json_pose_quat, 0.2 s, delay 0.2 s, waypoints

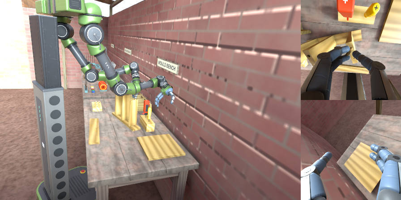R 473 -494 321, -65 -49 -58, -35 87 -35, 94, tips 0 -56 145, 12 55 147, -12 55 147. L 483 -165 274, 0 0 -100, -40 -92 0, 6, tips 0 12 145, 12 -11 147, -12 -9 146. Base. Camera -457 -1317 745, 66 68 -31, 73 -67 8
{"right": {"position": [0.473, -0.494, 0.321], "rotation": [0.395, 0.093, -0.883, 0.238], "gripper": 0.094, "thumb": [0.000, -0.056, 0.145], "index": [0.012, 0.055, 0.147], "middle": [-0.012, 0.055, 0.147]}, "left": {"position": [0.483, -0.165, 0.274], "rotation": [0.001, 0.979, -0.202, 0.000], "gripper": 0.006, "thumb": [0.000, 0.012, 0.145], "index": [0.012, -0.011, 0.147], "middle": [-0.012, -0.009, 0.146]}, "base": [0.000, 0.000, 0.000]}

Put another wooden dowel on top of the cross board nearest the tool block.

{"right": {"thumb": [0.000, -0.057, 0.146]}, "left": {"position": [0.485, -0.162, 0.294], "rotation": [0.000, 0.978, -0.208, 0.000], "gripper": 0.007, "thumb": [0.000, 0.013, 0.145], "index": [0.012, -0.012, 0.147], "middle": [-0.012, -0.012, 0.147]}}
